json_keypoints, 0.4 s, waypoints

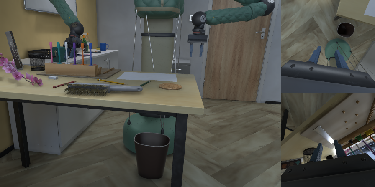R 549 -469 814, 61 0 -79, 29 93 22, 38. L 383 290 842, 0 0 -100, 0 -100 0, 46. Base. Camera 1739 190 958, -95 -17 -27, -18 98 2
{"right": {"points": [475.3, -468.9, 908.8, 540.4, -496.4, 807.6, 557.3, -442.1, 820.5]}, "left": {"points": [383.2, 290.4, 962.3, 382.9, 257.2, 842.4, 382.8, 322.9, 842.2]}, "base": [0.0, 0.0, 0.000]}

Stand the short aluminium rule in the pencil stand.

{"right": {"points": [446.3, -478.0, 880.9, 527.5, -508.0, 792.9, 528.2, -449.7, 792.9]}, "left": {"points": [383.0, 290.4, 962.2, 382.7, 257.3, 842.3, 382.6, 322.9, 842.2]}}
